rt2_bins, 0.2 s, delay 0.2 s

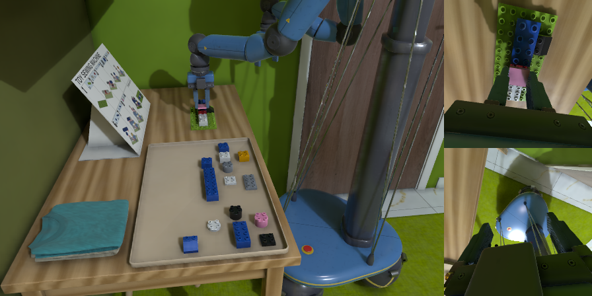R 326 -266 158, 0 1 -100, -63 -78 0, 94. L 537 14 61, 0 0 -100, -95 -31 0, 31. Base. Camera 194 1153 574, 20 -84 -51, -98 -22 -2

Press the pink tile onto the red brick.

0 128 128 128 128 128 128 0 128 128 123 128 128 128 251 128 128 128
